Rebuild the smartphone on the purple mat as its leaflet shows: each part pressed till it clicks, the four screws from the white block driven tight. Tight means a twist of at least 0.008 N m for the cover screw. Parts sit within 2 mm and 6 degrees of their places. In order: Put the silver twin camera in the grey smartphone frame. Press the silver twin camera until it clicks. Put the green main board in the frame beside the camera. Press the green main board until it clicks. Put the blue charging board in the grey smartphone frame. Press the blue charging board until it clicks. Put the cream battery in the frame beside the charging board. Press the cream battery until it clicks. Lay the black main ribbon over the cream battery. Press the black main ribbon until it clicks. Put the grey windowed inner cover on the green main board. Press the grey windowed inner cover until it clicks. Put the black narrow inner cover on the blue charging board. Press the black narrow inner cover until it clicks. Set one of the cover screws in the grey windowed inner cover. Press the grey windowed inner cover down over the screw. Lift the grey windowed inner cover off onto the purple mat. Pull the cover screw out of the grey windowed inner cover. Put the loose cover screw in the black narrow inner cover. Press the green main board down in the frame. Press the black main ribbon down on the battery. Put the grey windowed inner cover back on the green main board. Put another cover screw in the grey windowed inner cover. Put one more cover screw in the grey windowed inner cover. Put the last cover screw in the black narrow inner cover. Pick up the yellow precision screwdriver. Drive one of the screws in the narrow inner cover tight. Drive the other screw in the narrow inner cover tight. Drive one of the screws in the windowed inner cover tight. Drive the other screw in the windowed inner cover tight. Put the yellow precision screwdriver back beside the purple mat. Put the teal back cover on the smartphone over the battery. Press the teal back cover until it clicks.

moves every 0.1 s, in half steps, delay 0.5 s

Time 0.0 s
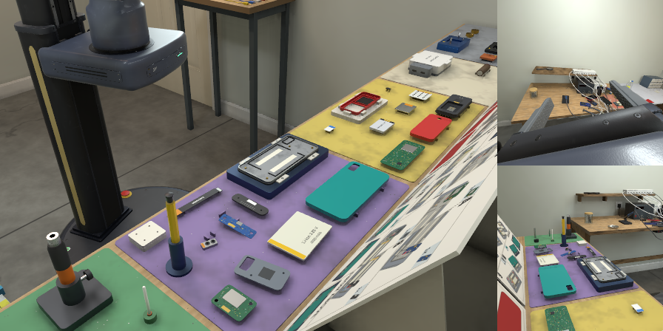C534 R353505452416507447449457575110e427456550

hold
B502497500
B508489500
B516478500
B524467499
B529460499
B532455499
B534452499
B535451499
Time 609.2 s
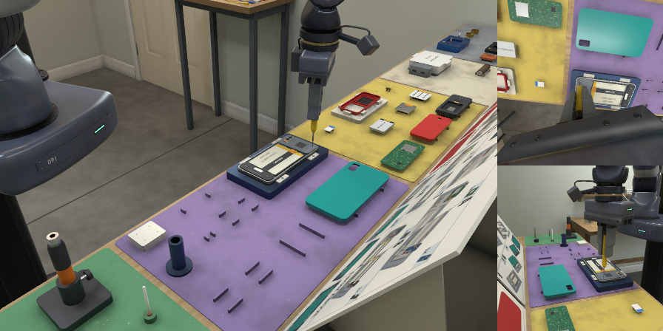C534 R530590431500600500463500407011e461482425

R499500498500616500500
R499500498499616498500
R499500498499614498500
R499500498502614499500
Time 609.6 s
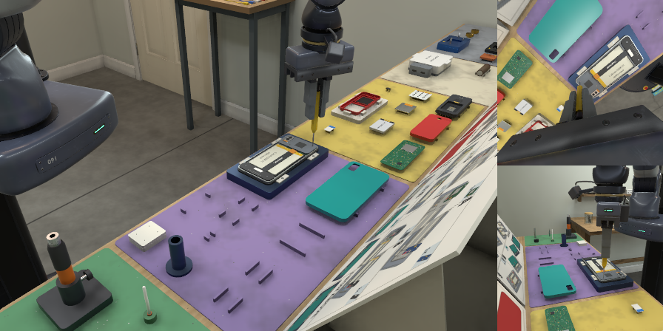C534 R530590431500600500405500469011e462482425

R499500496502616499500
R499500496500616500500
R497500497500616500500
R497500497499616498500
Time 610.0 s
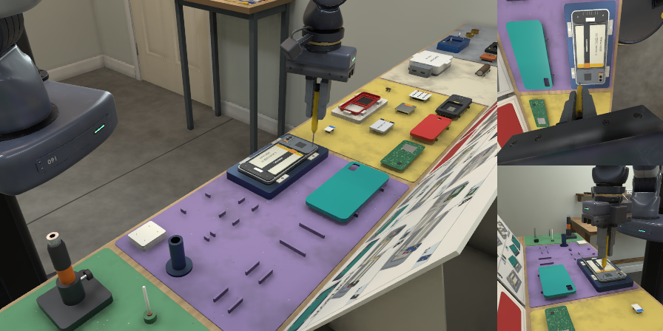C534 R531590431500600499416500554011e462483425

R497500497499614498500
R497500497502616499500
R497500497502614499500
R495500497500614500500
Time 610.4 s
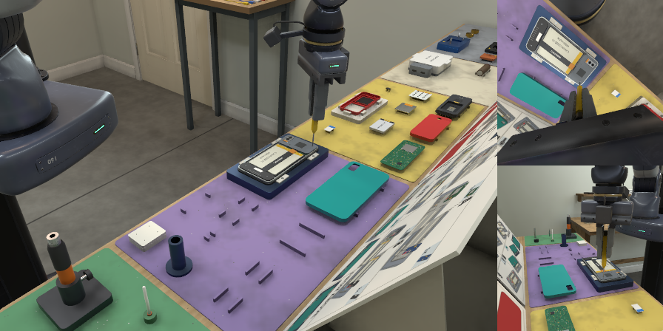C534 R531590431500600500487500599011e462483425

R496500499500616500500
R496500499499616498500
R496500499499616498500
R496500499500616500500
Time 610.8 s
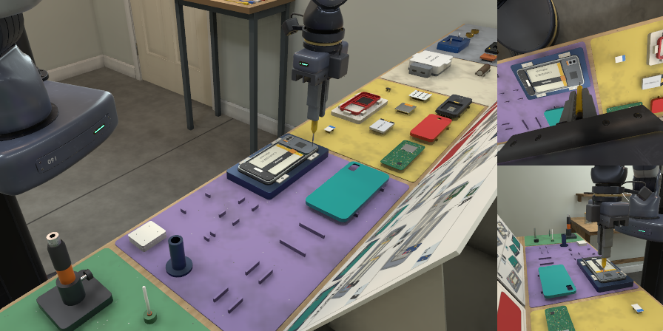C534 R531590430500600500569500573011e462483424

R496500499500616500500
R496500501500616500500
R496500501500608500500
R498500501500566500500
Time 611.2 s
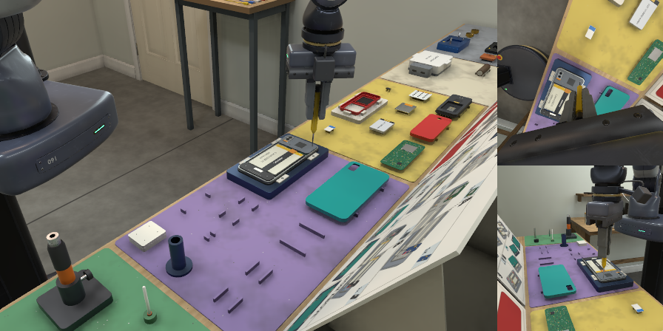C534 R530590430500600500600500494011e462482424

R497500499500524500500
hold
hold
hold
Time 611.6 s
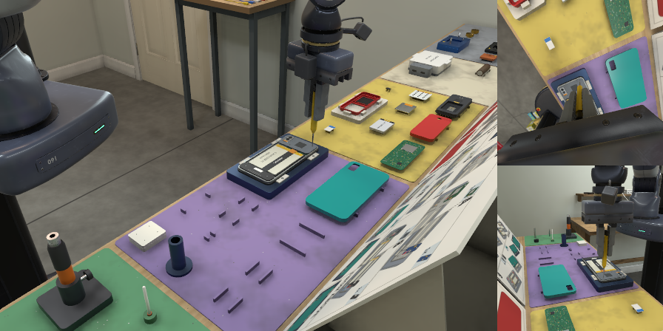C534 R530591430500600500559500419011e462482424

R497498499
R497496499500490500500
R497496499500450500500
R499496498500408500500
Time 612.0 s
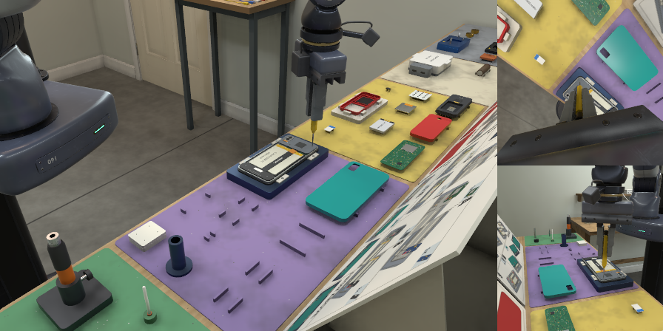C534 R530591430500600500532500405011e462482424

R499496498502390499500
R499498496502386499500
R499498496500384500500
R499498498500386500500
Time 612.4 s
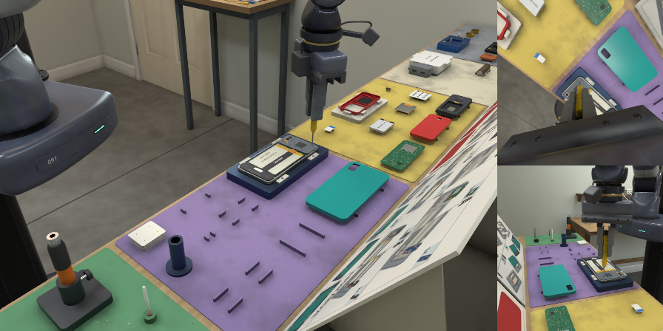C534 R530590430499600500540500408011e462482424

R502498499500384500500
R502498499500386500500
R500498500500386500500
R498498501500386500500
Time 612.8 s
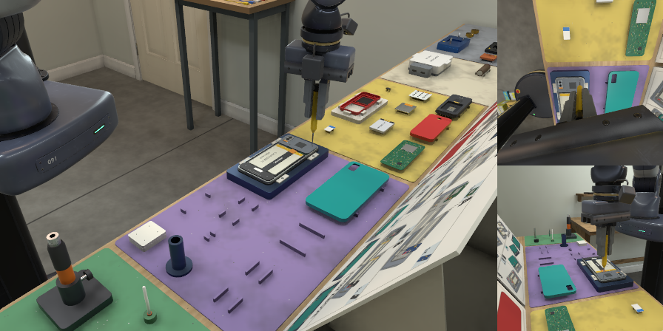C534 R530590430500600500595500468011e462482424

R498498501500386500500
R498498501500384500500
R498498501500384500500
R498498501500386500500
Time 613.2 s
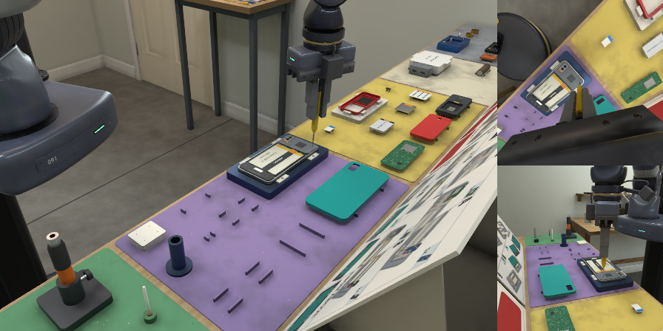C534 R531590430500600500585500553011e462482424

R498498501500386500500
R498498501500384500500
R496498501500384500500
R496498501500384500500
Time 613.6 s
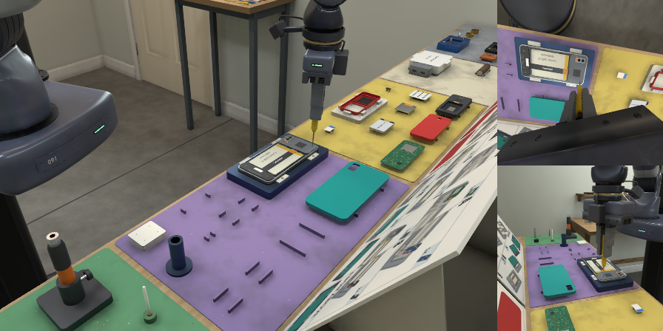C534 R531590430500600500513500599011e462482424

R496498501500384500500
R496498499500386500500
R496498499500384500500
R496498499500384500500
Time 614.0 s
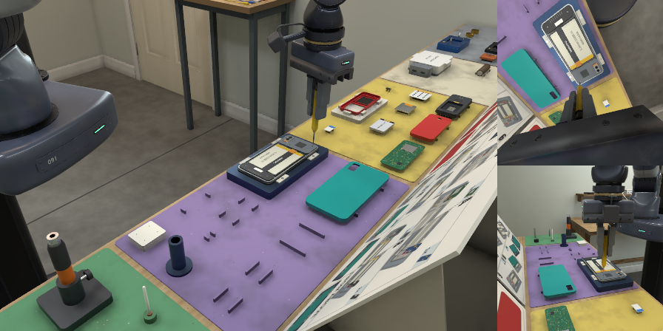C534 R531590431500600500433500574011e462482425

R495498497500384500500
R495498497500386500500
R495498497499386498500
R497498497499392498500
